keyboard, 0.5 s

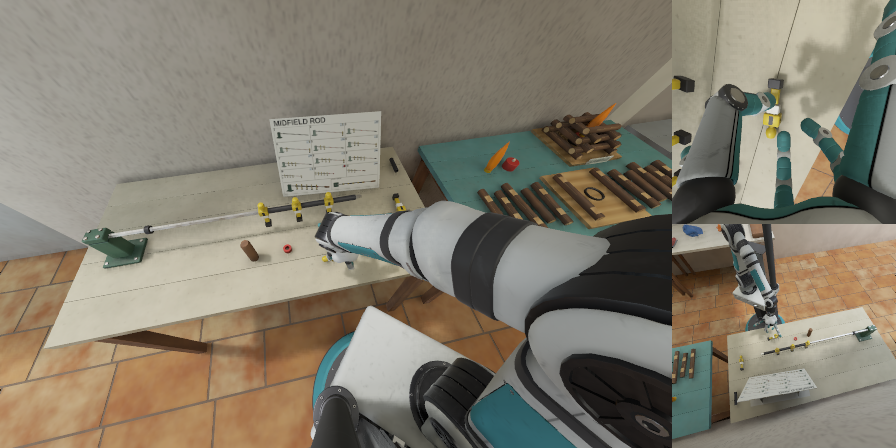R 39 642 322, 16 94 31, -41 35 -84, 42, tips 0 -29 147, 113 -37 129, 17 24 147, -17 23 147, -113 -36 129. Base. Camera 1563, 0 84 55, 100 0 0

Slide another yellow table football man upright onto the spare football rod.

> a68 f30 k2 q11 j1
